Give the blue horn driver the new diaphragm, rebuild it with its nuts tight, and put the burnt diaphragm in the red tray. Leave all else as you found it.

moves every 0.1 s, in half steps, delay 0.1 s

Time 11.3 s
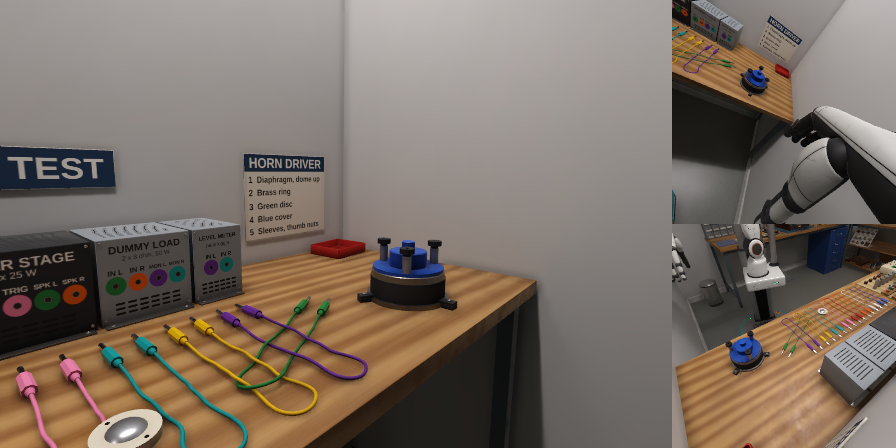C508 R641496349500600500452500588137t521485675i530648677m506649678r482650673l460647646e589408253

hold
B500499503
B502495509
R500500500 B504490518
R500500502 B505484528
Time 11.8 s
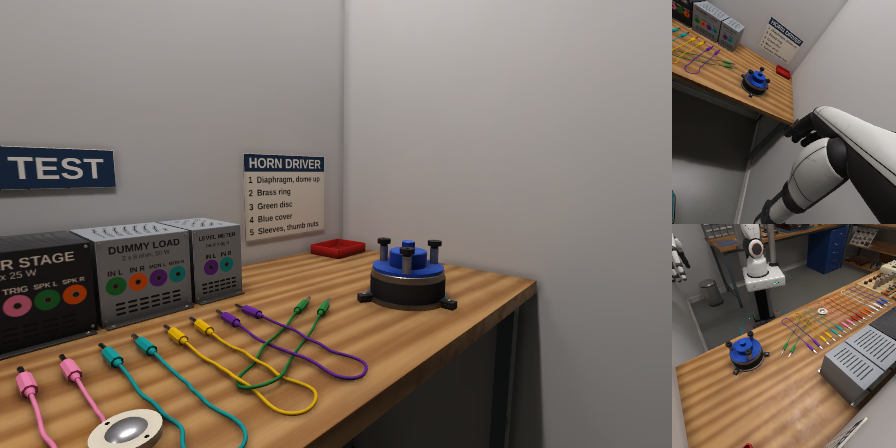C508 R640496351500600501450499587137t521484675i530648677m506649678r482650673l460647646e590408253

B507480537
B509475545
B510471553
B511469559
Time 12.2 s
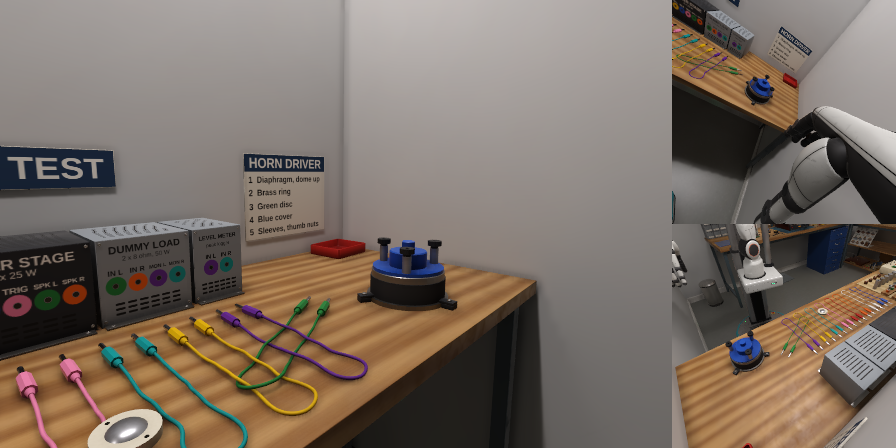C508 R633496361500600501442499581137t521484675i530648677m506649678r482650673l460647646e594408260

B514465567
B515462572
B516460576
B516458580
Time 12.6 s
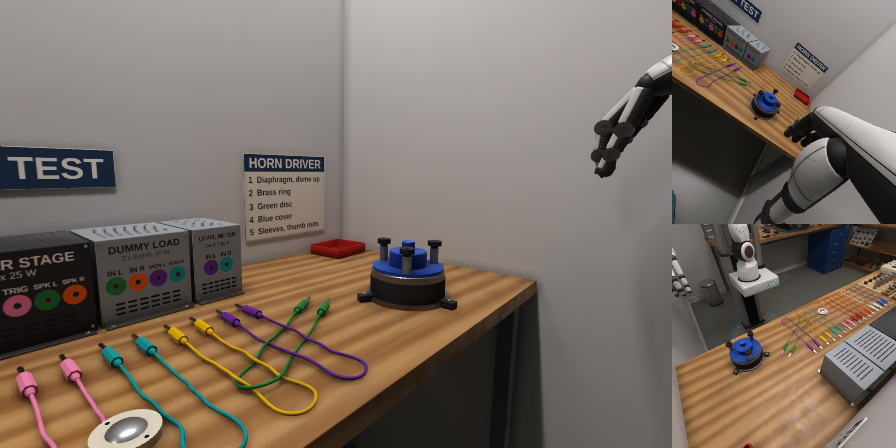C508 R615496382500600500425500566137t521484675i530648677m506649678r482650673l460647646e598408273

B517457581
B517458579
B517458579
B516458580
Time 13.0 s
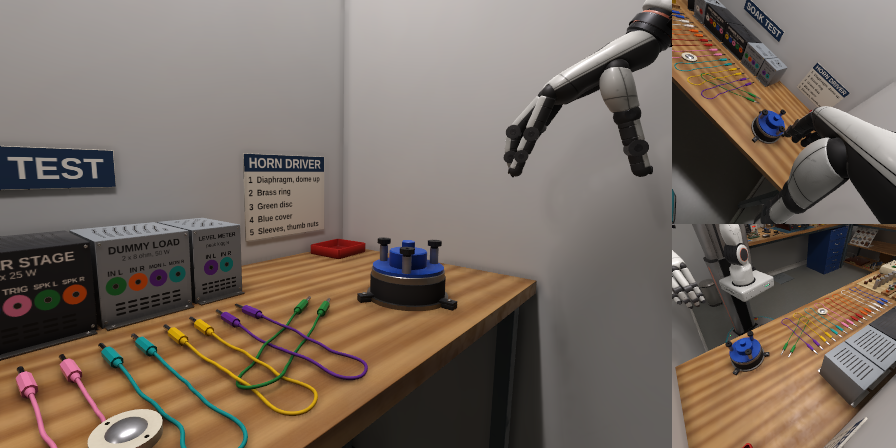C508 R590496400500600500411500546137t521484675i530648677m506649678r482650673l460647646e601408289

B515460576
B515462571
B514464568
B512468561
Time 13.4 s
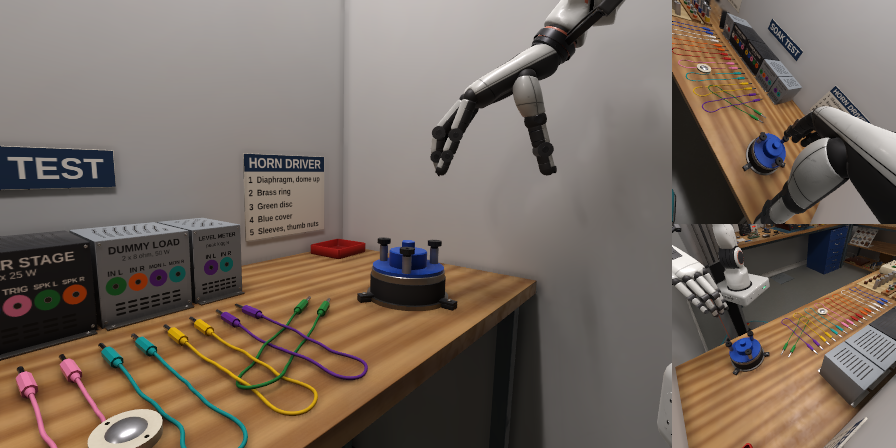C508 R564496410500600500403500524137t521484675i530648677m506649678r482650673l460647646e599408305

B511470557
B510474548
B508479540
B505484530
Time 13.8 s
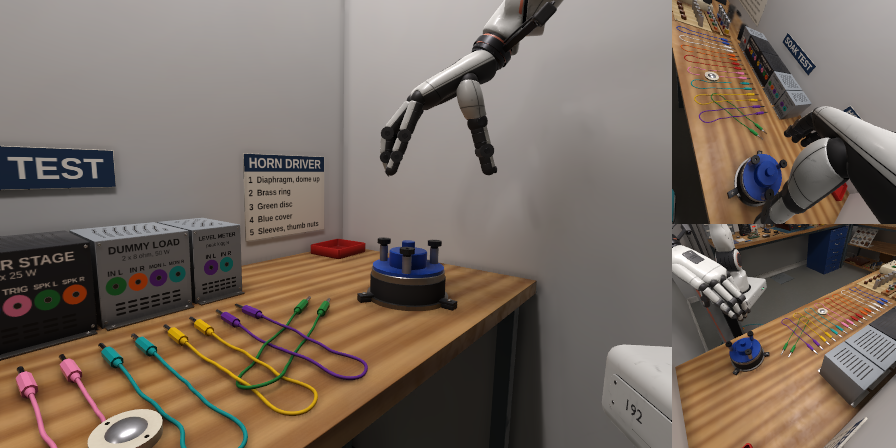C508 R544496414500600500400500508137t521484675i530648677m506649678r482650673l460647646e596408317

B503488522
B502493513
hold
hold
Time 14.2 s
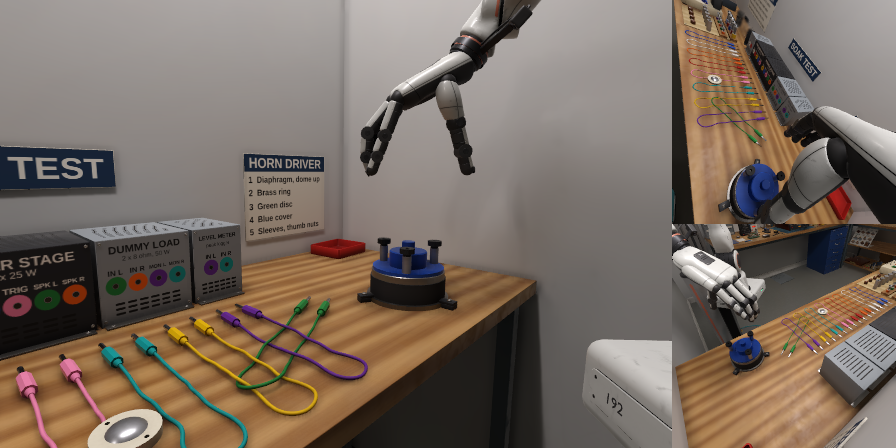C508 R537496414500600500400500503137t521484675i530648677m506649678r482650673l460647646e594408321

hold
hold
hold
Rr500499500
Ri501500500m501500500r500478502l501493503
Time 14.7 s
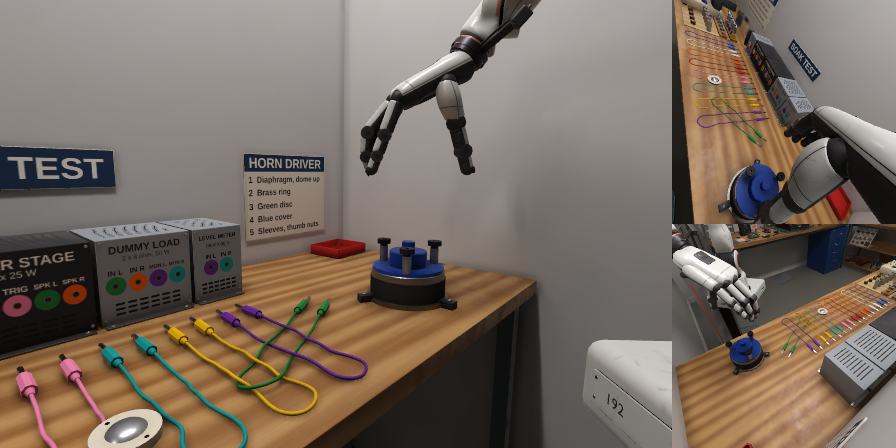C508 R537496414500600500400500503137t521484675i530648677m506649678r482650673l460647646e594408321

Ri503500500m502500500r500439488l503462509
Ri503500500m503500500r503414448l509419487
Rr503437427l509419448
Rl505455435
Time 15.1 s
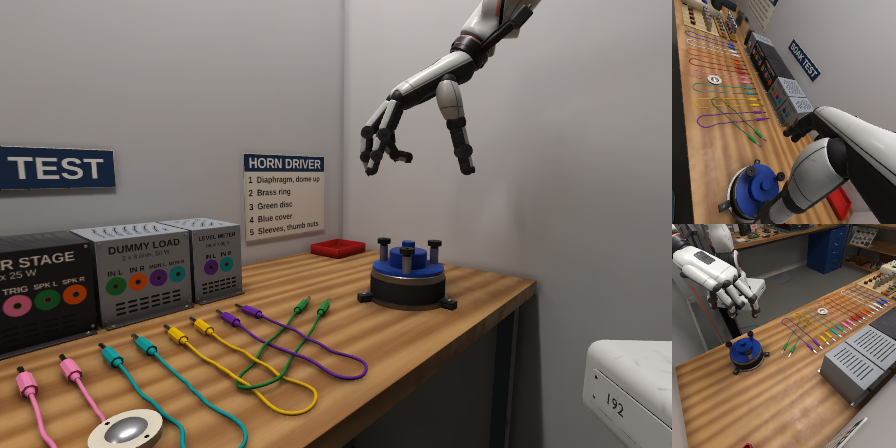C508 R537496414500600500400500503137t521484675i533648677m508649678r484566638l467578645e594408321

Rr501497478l501492460
Ri501500500l501503483
Rt500501500i501496501m500498500r501501493
R496498496500508500500t500507501i500490501m500493500
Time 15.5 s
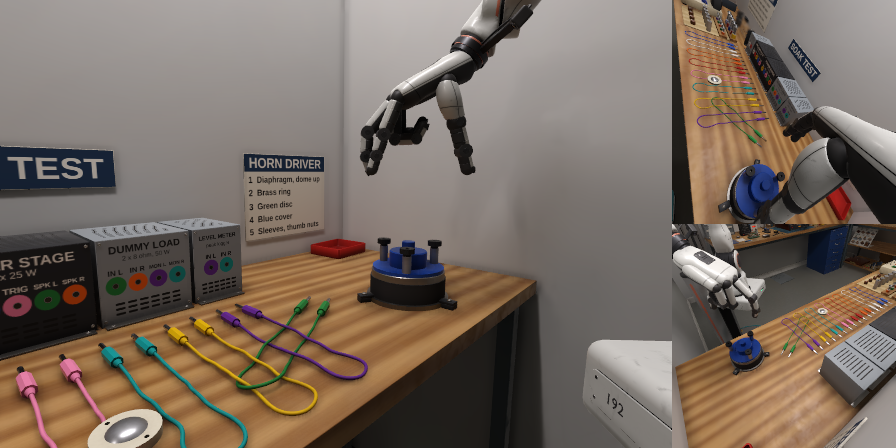C508 R537496414500600500400500503137t521484675i534648677m509649678r486556600l470555587e594408321

R493498493500518500500t500512501i500486501m500488500
R490500490500528500500t500515501i500489500m500488500
R489504488500536500500t500513500i500489500m500488500
R488508487503544500500t500512500i500490500m500488500
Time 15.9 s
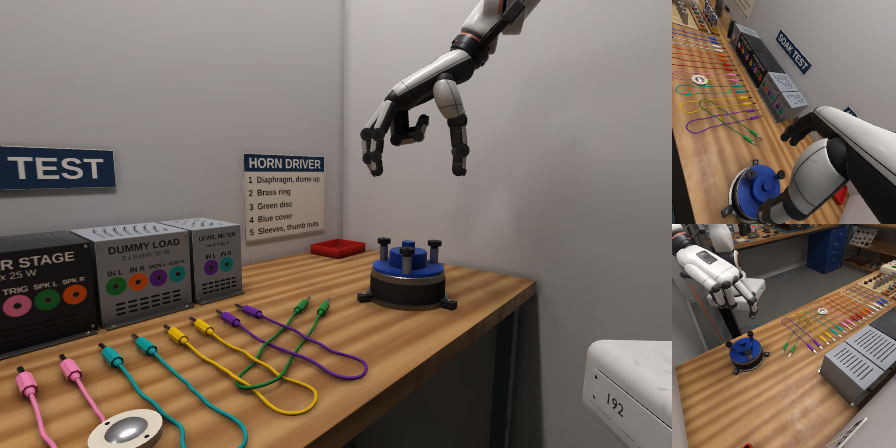C508 R535496413500600499402500519113t522499677i534632678m509636678r486557594l470555585e595407317

R490510487503550500500t500513500i500489500m500488500
R492512488503550500500t500513500i500490500m500488500
R493514493503552500500t500511500i500489500m500488500
R495512494501550499500t500510500i500489500m500488500
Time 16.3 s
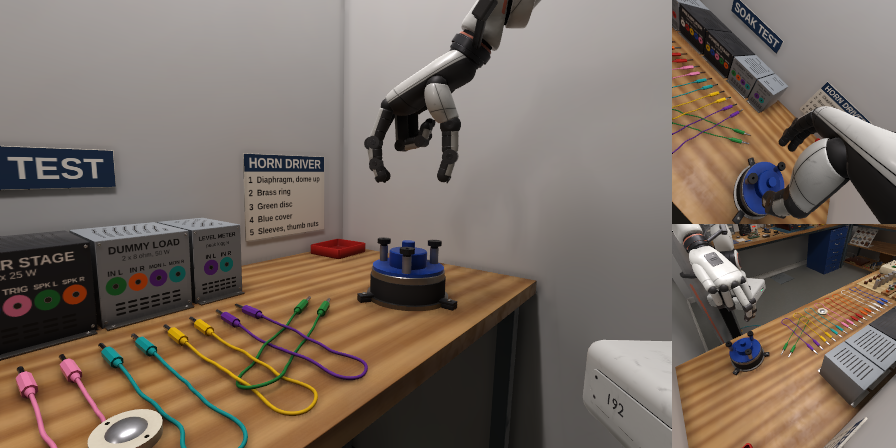C508 R533499411500600500415500553083t522515677i533618678m509620678r486557594l470555585e598408306

R499510496501544499500t500509500i500488500m500488500
R497510497503540500500t500509500i500488500m500488500
R497510497503538500500t500509500i500487500m500488500
R497510497501538499500t500509500i500489500m500488500
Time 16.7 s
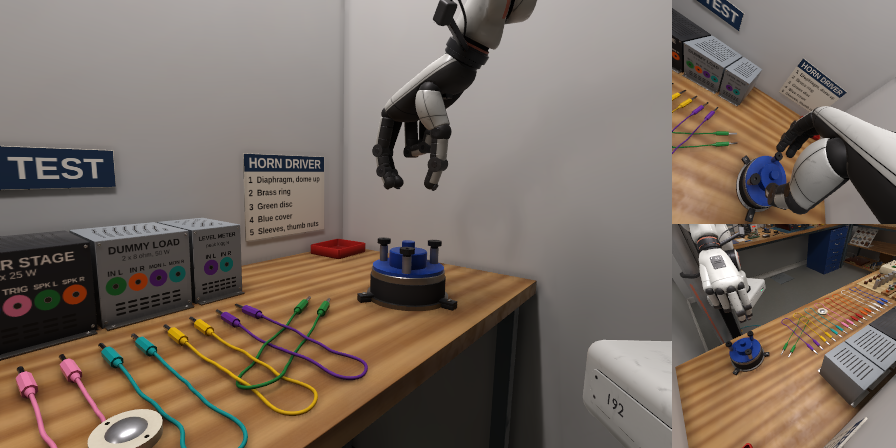C508 R533502410500600500438500578055t522527677i534602678m509604678r486557594l470555585e602409300

R497510497501538499500t500510500m500495500
R497510497501538499500t500509500m500495500
R499510499501540499500t500507498i500494498m500495498r500500498l500500498
R499512499500542497500t500501500i500499500m500498500r499500500l500500499
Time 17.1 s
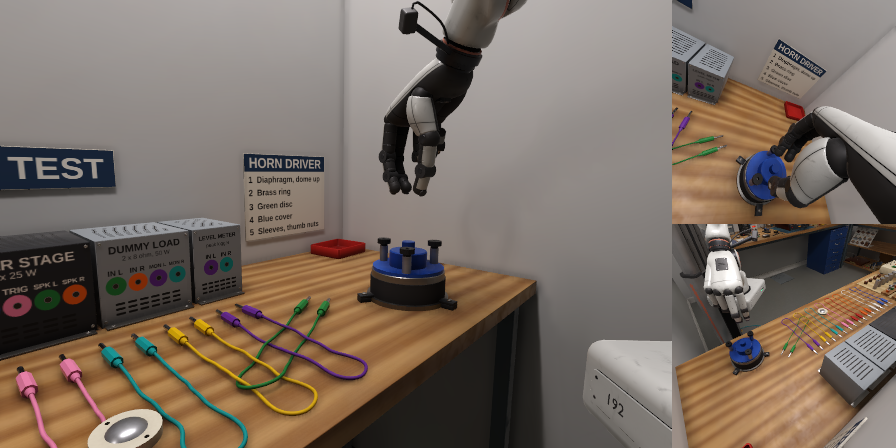C508 R532504409500600500464500593035t522538677i533593678m509595678r486557594l470555585e605409299

R499512499500544497500t500505499i500497499m500498499r499500500
R499512499501548499500t501515496i499494498m500494498r500501497l500501497
R499514499501552499500t500501500i500501500m500499500r500500501l500500501
R500516500500556497500t499494502i500505502m500503502
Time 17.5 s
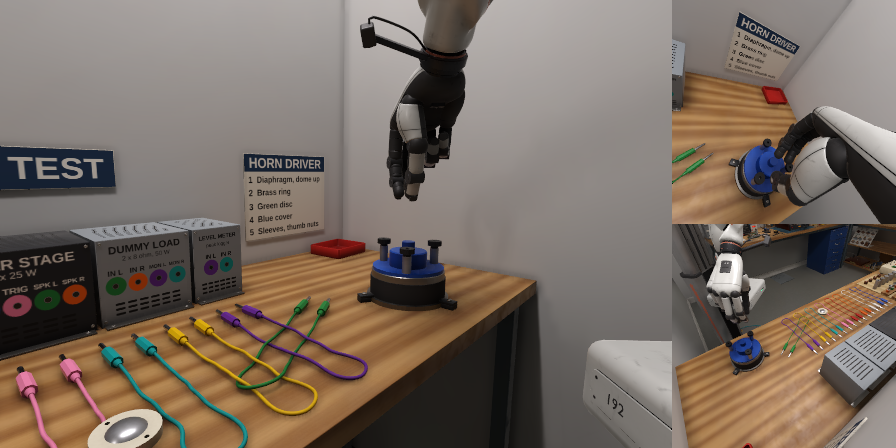C508 R532507409499600500498500600018t522549674i533587676m509589676r486557591l470556582e604408304

R500516500499556499500i501506502r500500502
R499518499499556499500
R499518499500556497500
R499518499500556497500
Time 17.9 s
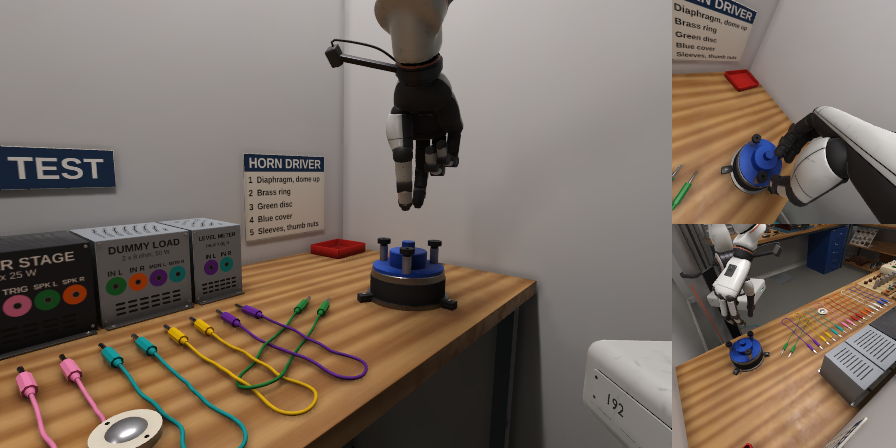C508 R532510409499600500540500592032t521540677i534593678m509593678r486557594l469555585e597407312

R500518500499554499500
R501518499497554500500
R500520497497552497500
R499520499497550497500
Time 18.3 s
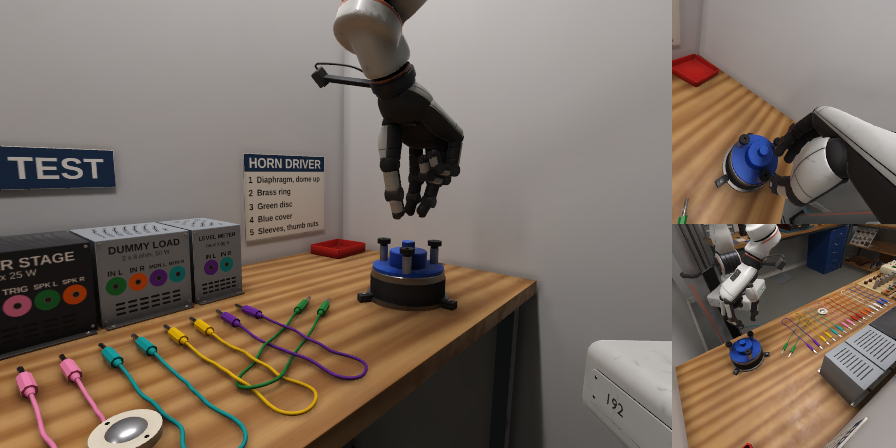C508 R532514409499600501573500568033t521540677i534593678m509593678r486557594l469555585e586408321

R500520500499544499500
R501516499499538499500
R501516499497530500500
R501514499499524501500
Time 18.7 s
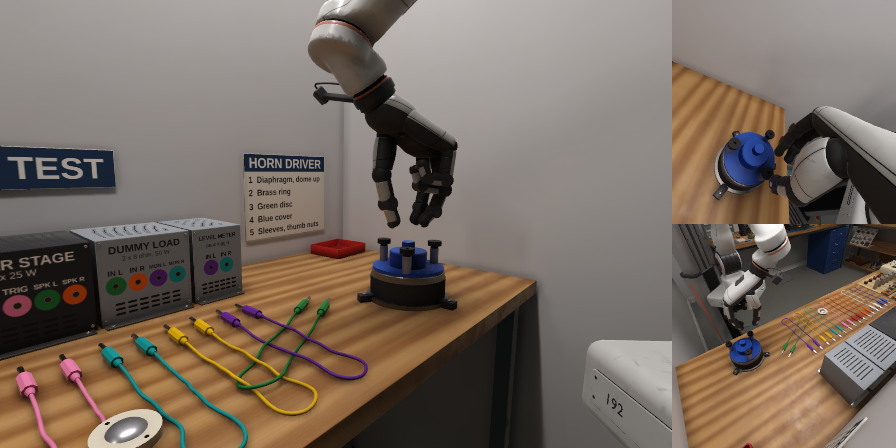C508 R532518409500600500591500542033t521540677i534593678m509593678r486557594l469555585e576411329

R501512499500518500500
R501510499500510500500
hold
R501502499500502500500
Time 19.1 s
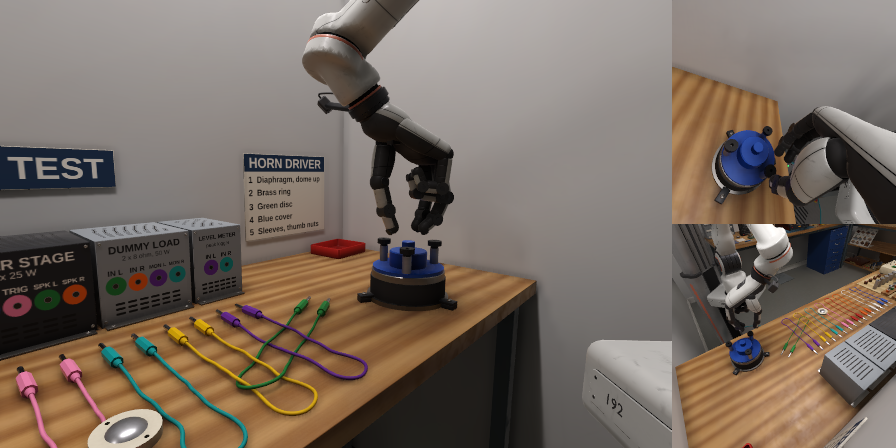C508 R532520409500600500595500531033t521540677i534593678m509593678r486557594l469555585e572413333

hold
hold
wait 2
R501496499
hold
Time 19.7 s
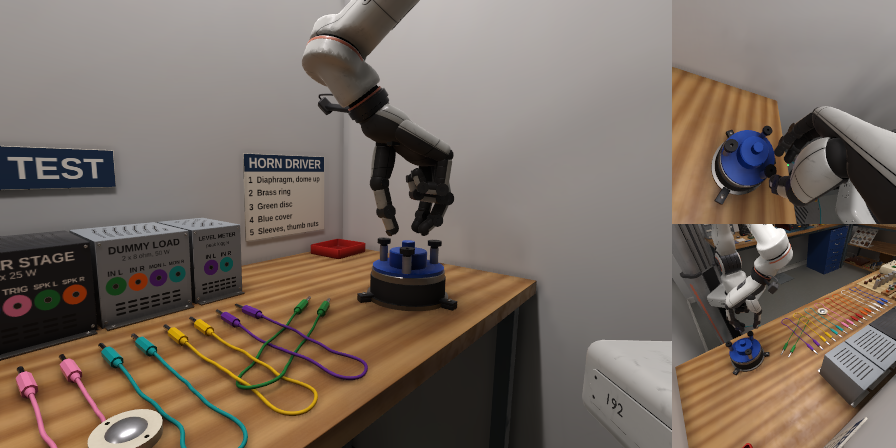C508 R532521409500600500595500530033t521540677i534593678m509593678r486557594l469555585e572413333

R501498499
hold
hold
R501500499500532500500
R503502500500566500500
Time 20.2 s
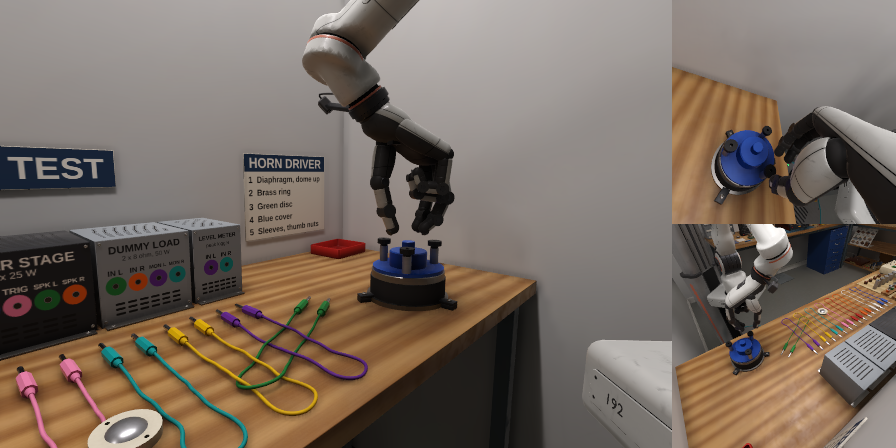C508 R532520409500600500595500530033t521540677i534593678m509593678r486557594l469555585e572413333

R501506501500586500500
R503506500500594500500
R503506500499594501500
R503506500499594501500
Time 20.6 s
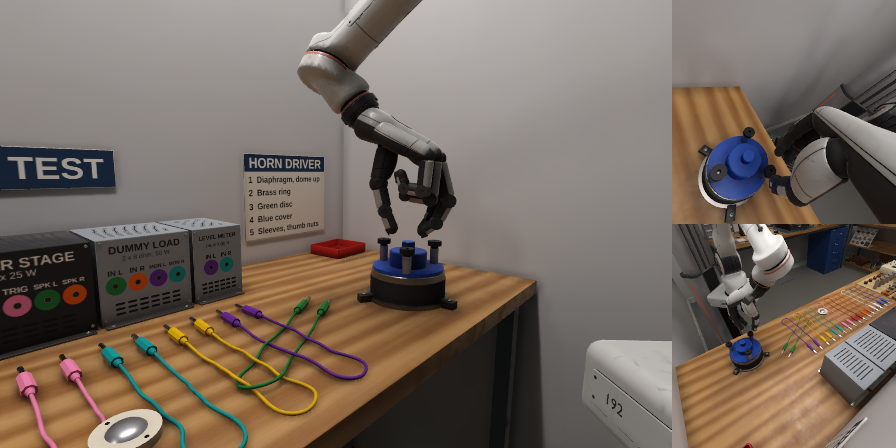C508 R532521409500600501598500480033t521540677i534593678m509593678r486557594l469555585e565419344

R503506500499596501500
R501508499499596501500
R503508497499594501500
R504510499500592503500
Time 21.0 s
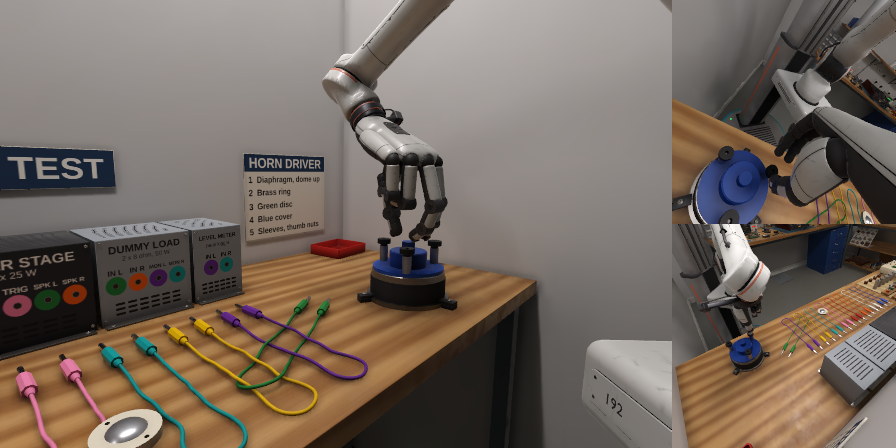C508 R532523409500600500554500416033t521540677i534593678m509593678r486557594l469555585e565424355

R504516499500574503500
R503524497500556503500
R501526499500530503500
R500522497500510503500
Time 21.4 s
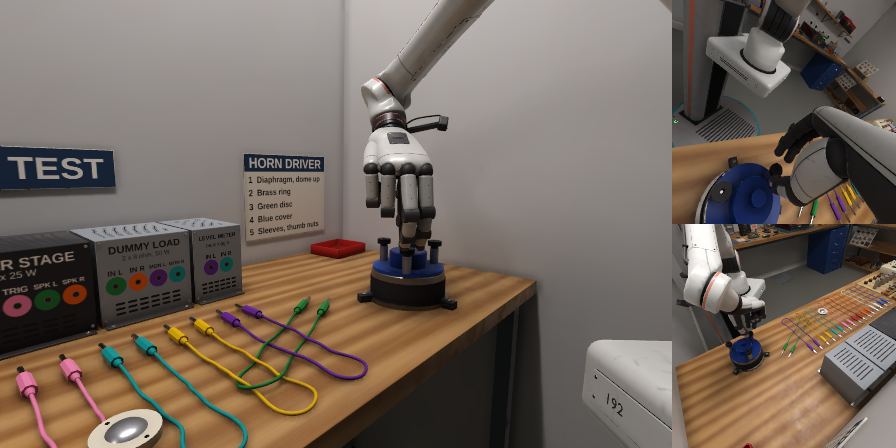C508 R533527409501600500500500400033t521540677i534593678m509593678r486557594l469555585e571424359

R500512497
hold
hold
R500500500t500506500i500494500m500494500
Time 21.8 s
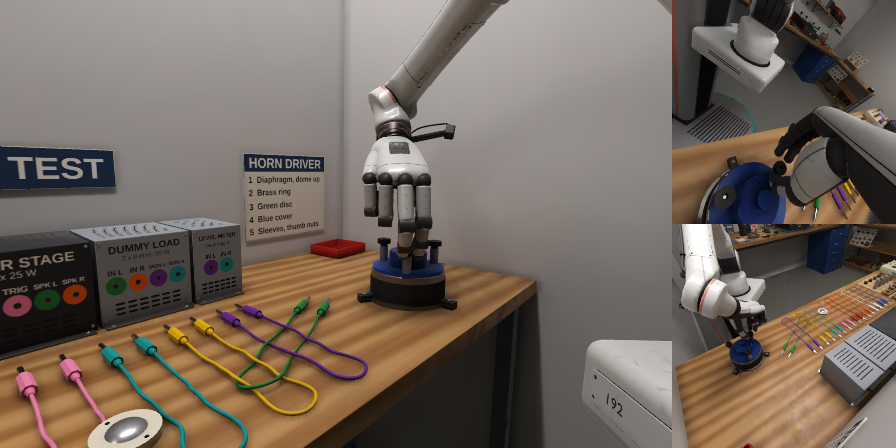C508 R532530409500600499495499400033t521540677i534593678m509593678r486557594l469555585e572424359

hold
R499500499t500506500i500493500m500494500
R499500499500498500500t500506500i500494500m500495500
Rt500503499i499498499m500498499
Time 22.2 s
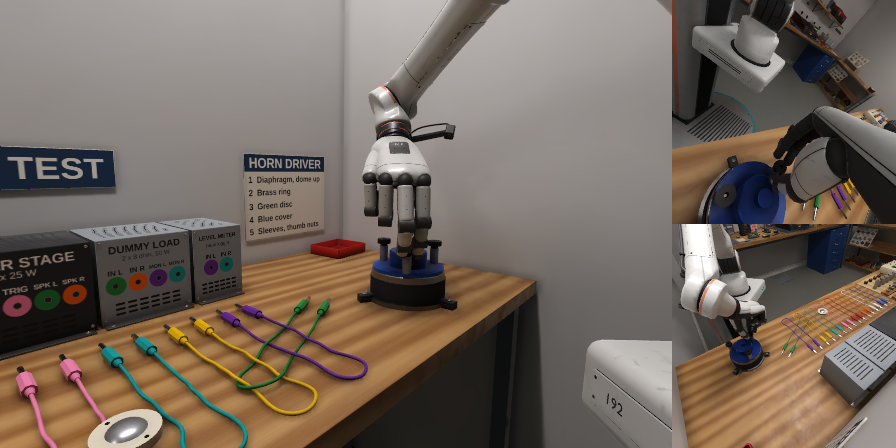C508 R532530409500600500495500400022t521544677i534587679m509587678r486557594l469555585e572424359

R500500497500492500500t501510497i499496498m500496498r500500498l501500498
R502502496500452500500t502518494i498492497m500492496r500500496l501501496
R500500497500410500500t502523492i498490496m500490495r500500496
R500500497500388500500t501523492r500500496l501501496
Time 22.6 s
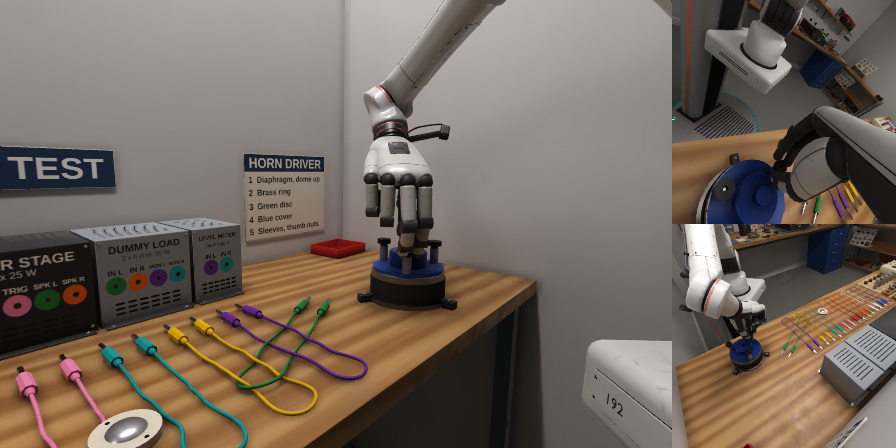C508 R532530410499600500511500401017t522547676i533584678m509585678r486557592l470556583e570425359

R500500497500384497500t500524492i498489497m500490496r500500496l501501496
R500498497500386497500r500501496
R500498497500384497500r500501496l500501497
R502498496501386499500m499490496r500501496l500501497
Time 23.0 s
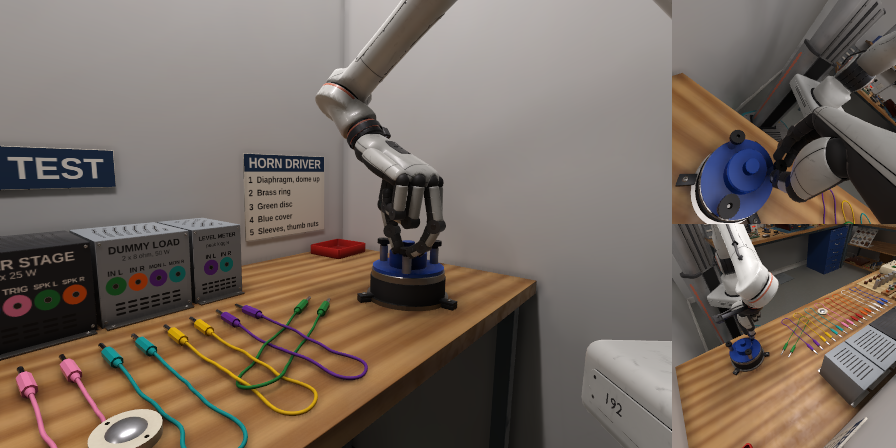C508 R532530410498600499582501443016t523547676i533584678m509584677r486557586l470557578e563423352

R502498496501384499500
R501498499501382499500t499524492r499501497l500501497
R501498499501384499500
R503498497503388500500t499523492i499490496m500491496r499502498l500501498
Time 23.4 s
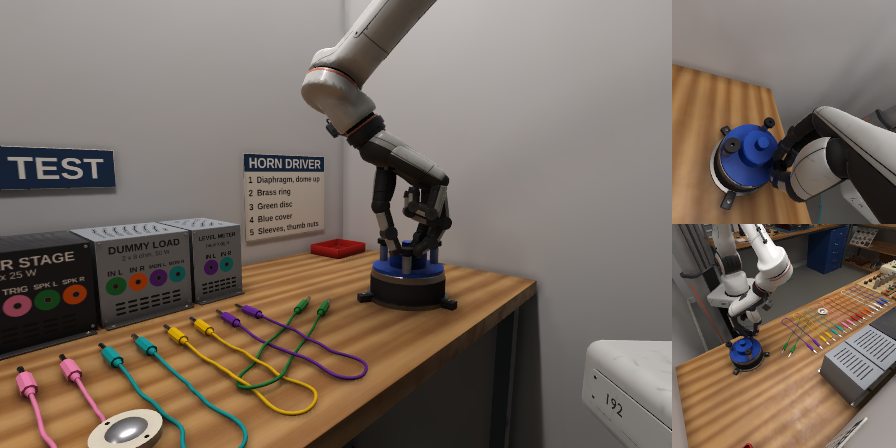C508 R532530409499600499599501515016t523547676i533584678m508584677r486558583l470558575e568415337

R503498497503390500500
R503498497501396501500
R503498497501400501500i498491497r500502499
R503498497501414501500
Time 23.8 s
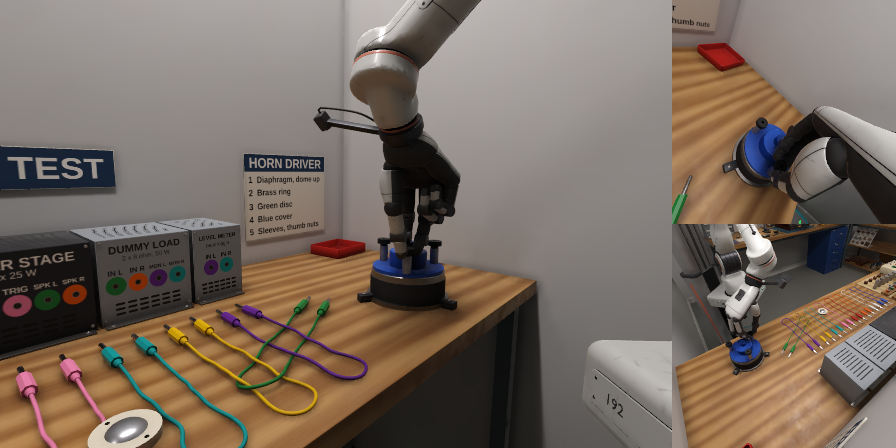C508 R532530409500600499555501584015t522547676i534583677m509584677r486560580l469560573e585408322

R503498497501434501500
R501498499501448501500
R501498499501454501500
R501500499500454503500
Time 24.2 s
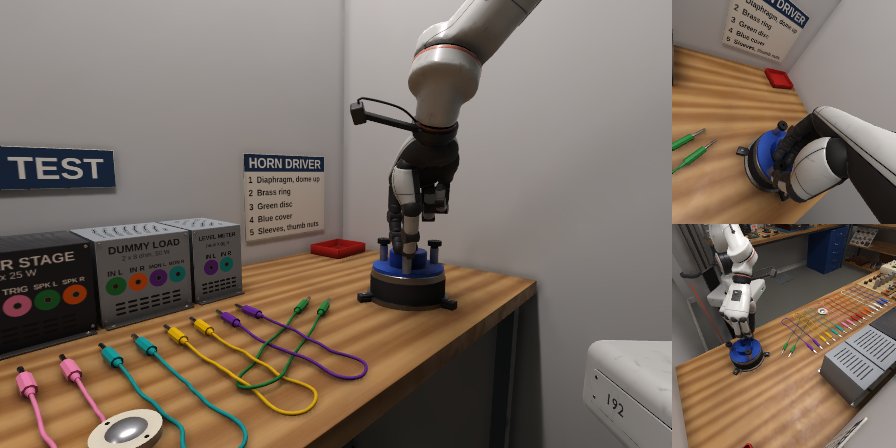C508 R532530409501600499495501600015t522548676i534584678m508584677r486561580l469560573e595407314

R503500500500466503500
hold
R501498501
hold
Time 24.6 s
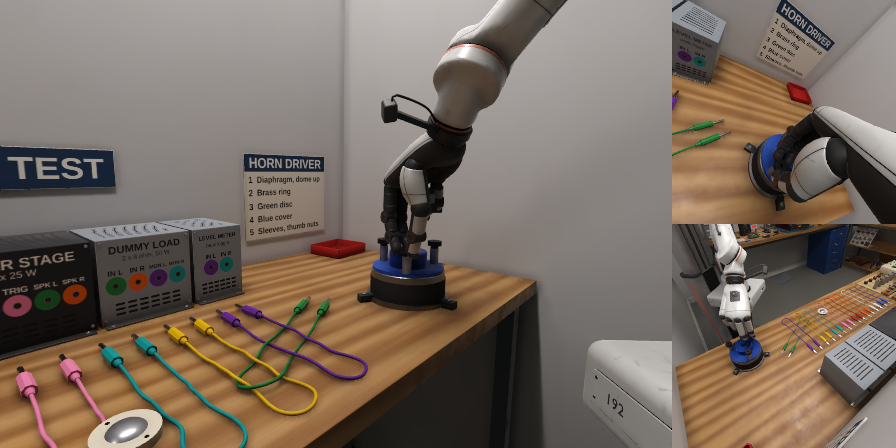C508 R532530409501600500471500596015t522548676i534584678m509585677r486561580l469560573e597407311

R500498500500500500500
Rt500511497i499495498m500495498
R501498501500498500500t500499500i500501500m500499500
R500498500500510500500t500499500m500501500
R501500499500530500500t500499500i500502500m500502500
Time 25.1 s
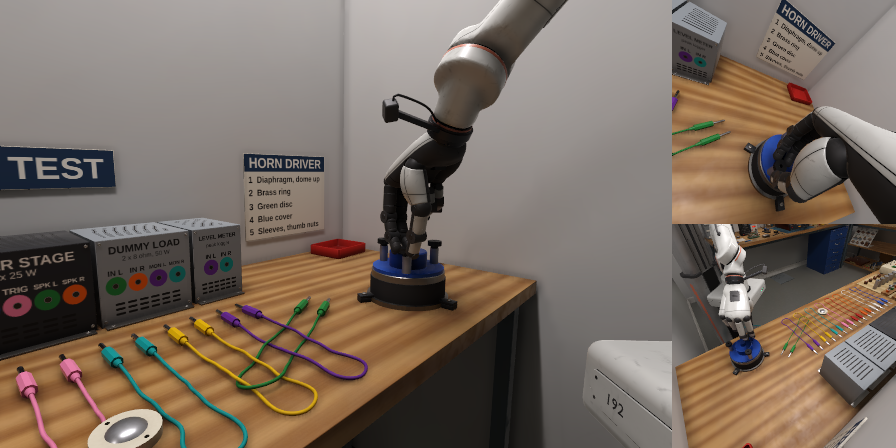C508 R532530409500600500471500596018t522546677i534585678m509585678r486561580l469560573e597407311

R500500500500544500500t499499500i500502500m500502500
R500498500500546500500t500497500i500503500m500503500
R500500500500548500500t500494500i500506500m500507500r500500504l500500503
R500502500499560499500m500507500r500497508l501497507
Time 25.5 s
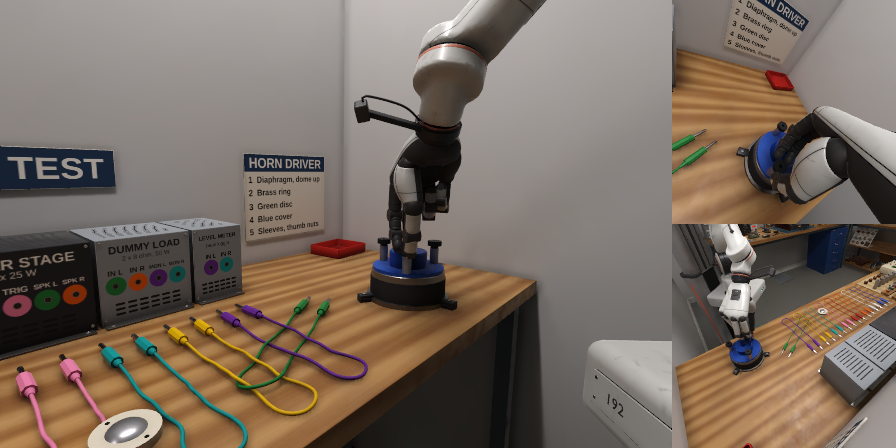C508 R532530409500600500503500600024t522543677i534588678m509588678r486561580l469560573e595407313

R500502500499578499500t500498500m500506500r500498505l500498505
R499502501500594497500m500501500r500496506l501497507
R500500500500602497500i500501500m500499500r500497505l501498505
R499502499499608499500
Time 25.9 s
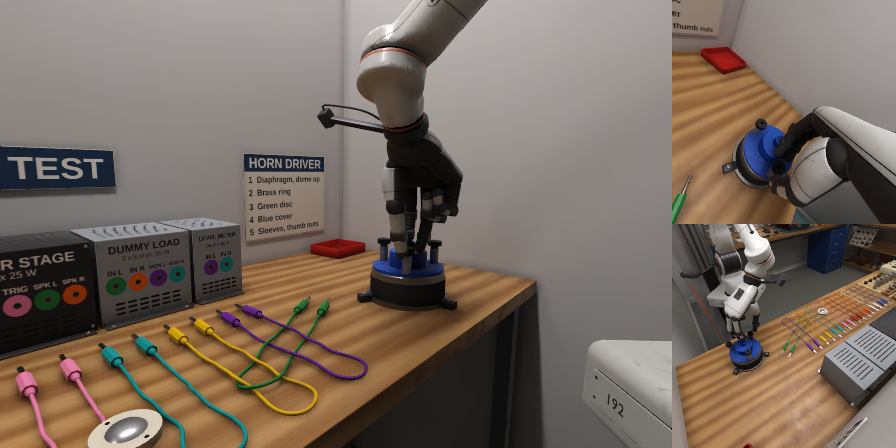C508 R532530410499600501561500579033t522540677i534592678m509595678r486557589l469556581e585408323

R499502499497610500500r500500503l501500502
R499502499496614498500r500501502
R501502499496614498500r500501502l500500501
R501504499497614500500
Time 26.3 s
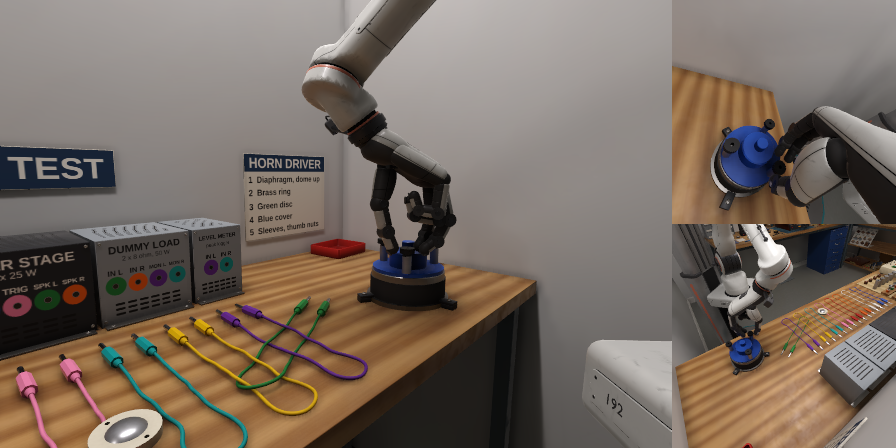C508 R532530409500600501600500508032t522540677i534593678m509594678r486556593l470555584e568415338

R501502499499618501500
R500502500499616501500
R501500499499612501500
R501500499497612503500
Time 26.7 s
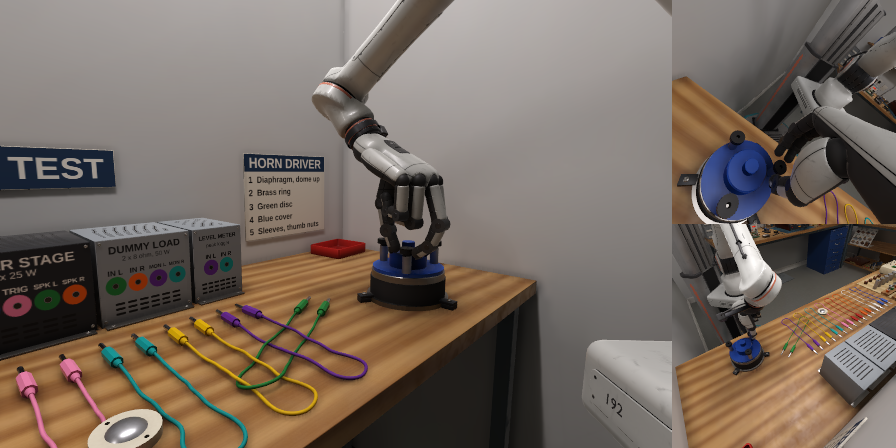C508 R532530409501600501570500429032t522540677i534593678m509594678r486557593l469555584e562424353

R501498499498616504500
R501498499498604504500
R501498499498562504500
hold
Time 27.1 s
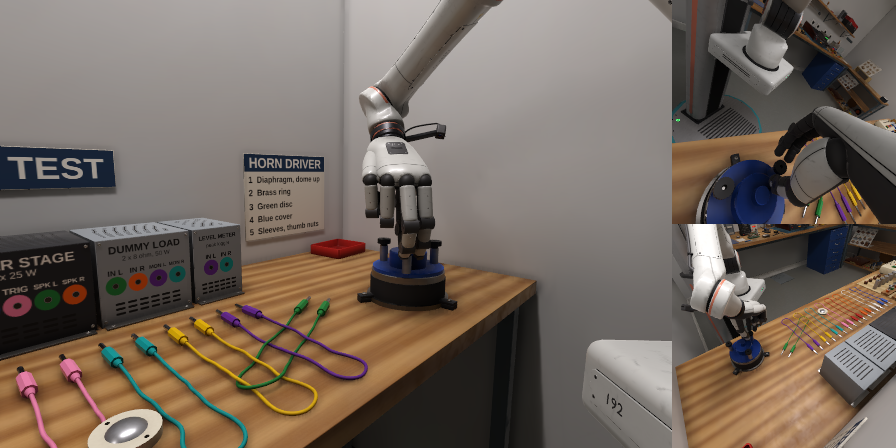C508 R532530409501600500499500400032t521540676i534593678m509593678r486557593l469555584e570425360

R499498499500502503500
hold
R500500497501500501500
hold
hold
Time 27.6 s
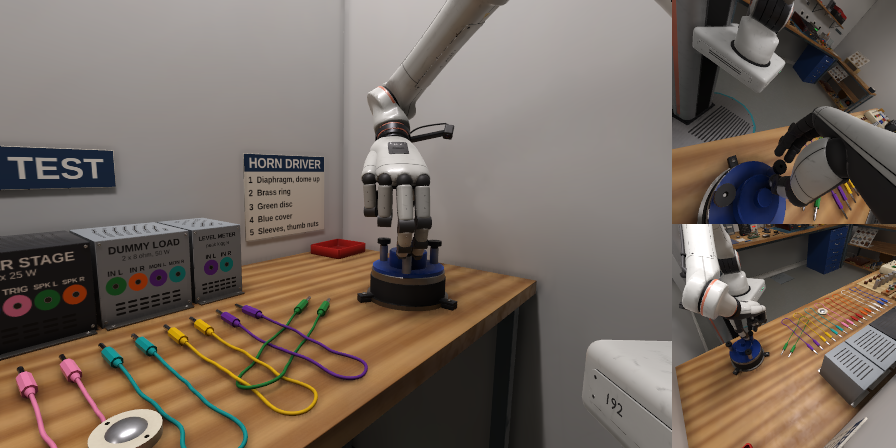C508 R532530409500600500495500400032t521540676i534593678m509593678r486557593l469555584e571424359

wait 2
Rt500506500i500495500m500494500
Rt500510500i500490500m500490500
Rt500504499i499499500m500499500
Rt501508498i499498499m500498499r500501497l501501497
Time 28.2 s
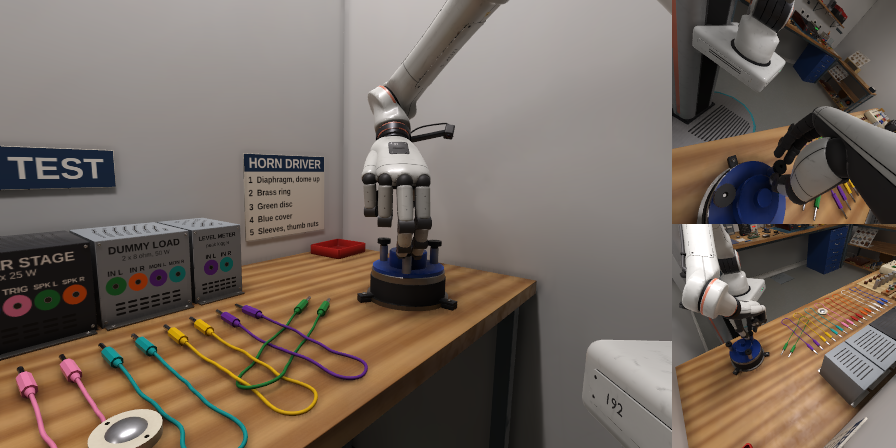C508 R532530409500600500495500400026t522543677i534590678m509590678r486557593l469555584e572424359

Rt501513496i499497499m500497498r500500496l501501496
Rt501514496i499495498r500500496l501501496
Rt501514496i499495499m500495498r500500496l501501496
Rr500500496
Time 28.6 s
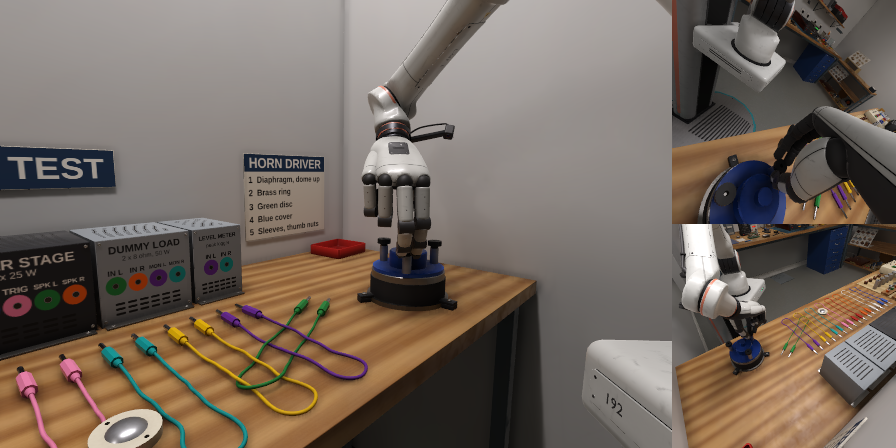C508 R532530410500600500496500400018t522547676i533586677m509586677r486557590l470556581e571424359

Rr500501496l500501497
Rr500501496l500501497
Rr500501496l500501497
Rr499501496l500501497
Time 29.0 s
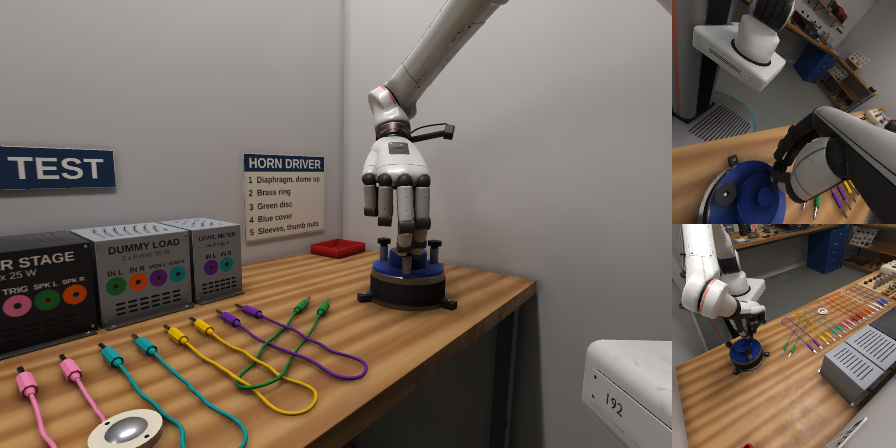C508 R532530410500600500495500400018t522547676i533586677m509586677r486558585l470558576e571424359

R502498496500470500500l500501497
R502498496500422500500r499502498
R499498496500394500500
R499498496499386499500
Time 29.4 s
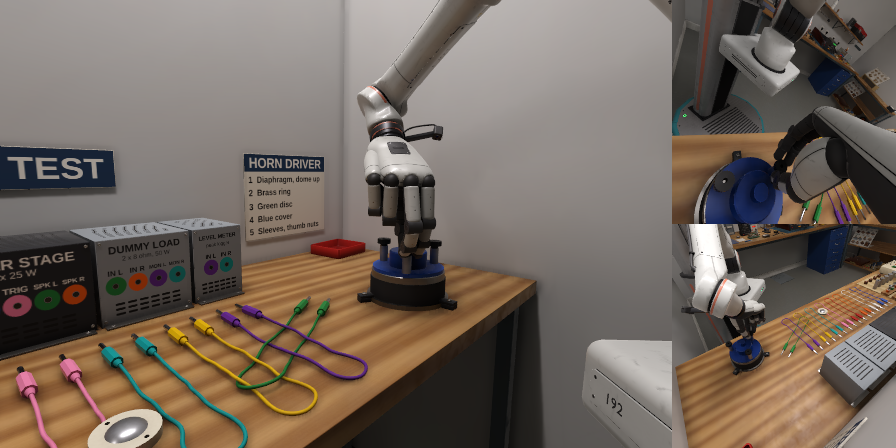C508 R532530410499600500523501403018t522547676i533585677m509586677r486559581l469559573e568425359

R500498497500384497500r500502499
R502498496502384496500
R502496496502386496500
R503496497500384497500
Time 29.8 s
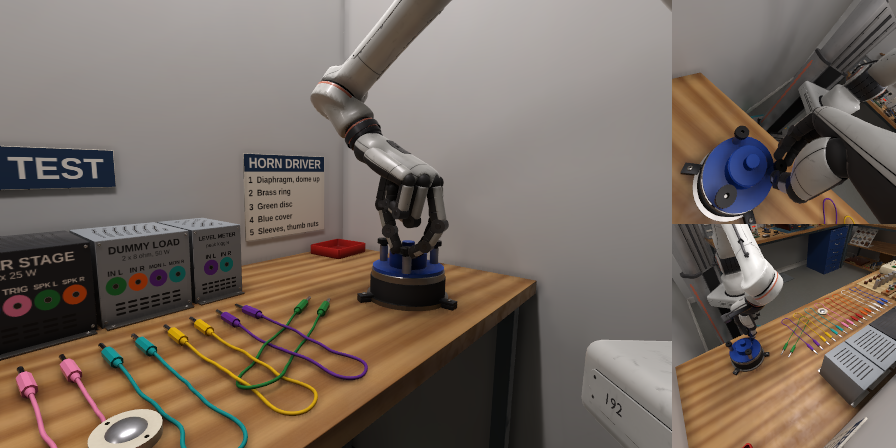C508 R532530410499600500588501453018t522547676i533585677m509586677r486561580l469559572e563422350

R503498497501386499500
R503496497501384499500
R503496497501386499500
R501496499501388499500
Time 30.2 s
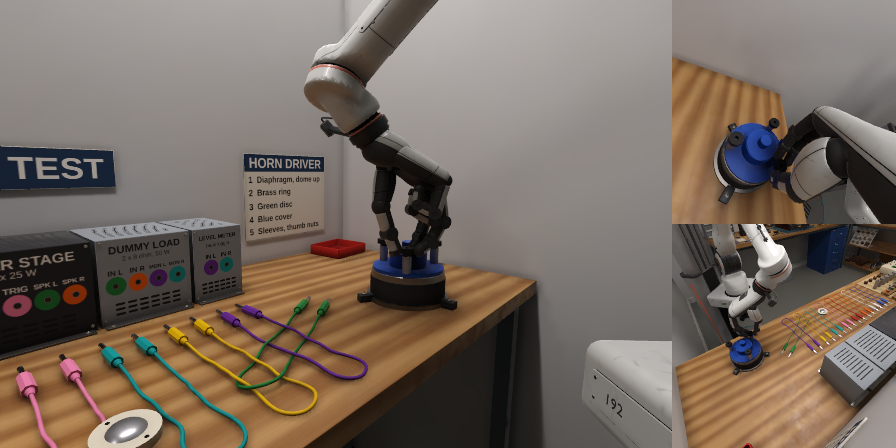C508 R532530409500600499592501538018t522547676i533585677m509586677r486561580l469559572e571414335

R501496499501392501500
R503498500501398501500
R503496500501406501500
R501496499501426501500
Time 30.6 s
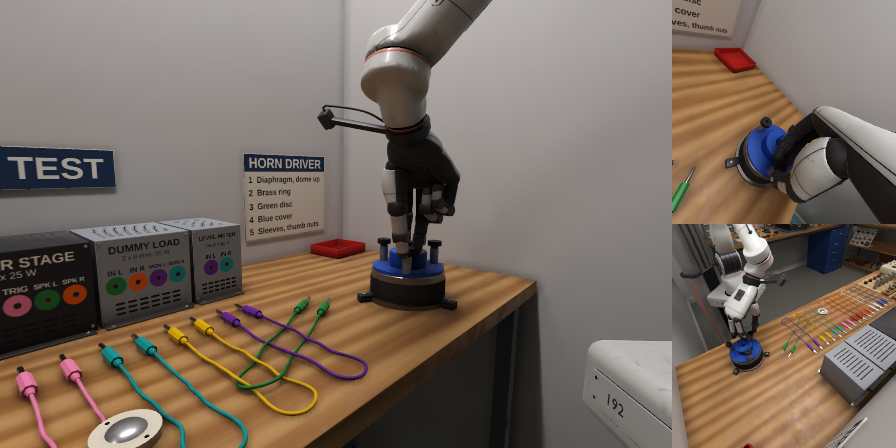C508 R532530409501600499545501589018t522547676i533585677m509586677r486561580l469559572e587408320

R501498499503446503500
R501498499503452503500
R500498500500452503500
R501498501499460501500t499512496i500495498m500497499
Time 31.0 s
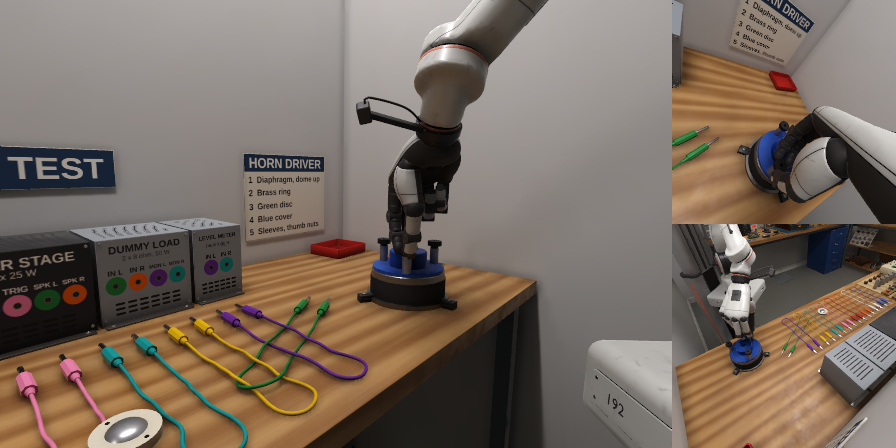C508 R532530409501600500490500599017t523548676i533586678m509585677r486561580l469559572e596407313

R501498501501476501500
hold
hold
R500496503t499511497i499496499
